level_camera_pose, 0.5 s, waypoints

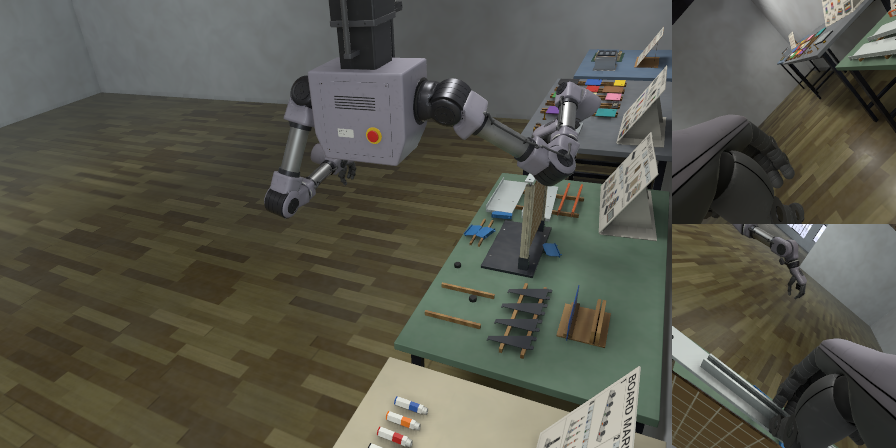R 620 739 1644, -2 100 2, -87 -3 48, 4, tips 15 38 123, 21 57 124, 5 56 124, -12 43 56, -28 41 51. L -44 870 1913, 4 96 27, -58 24 -78, 25, tips 15 -27 124, 22 -67 125, 5 -66 125, -11 -40 66, -27 -38 59. Base. Camera 1095, -5 49 87, 99 10 0
R655685661498600502413497548004t500500500i500500500m500500500r500500500l500500500 L489717728504596527442524422025t500500500i500500500m500500500r500500500l500500500 B500500500

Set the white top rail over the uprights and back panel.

R654685660497600502411496545000t504528487i499486494m500487493 Li500499500
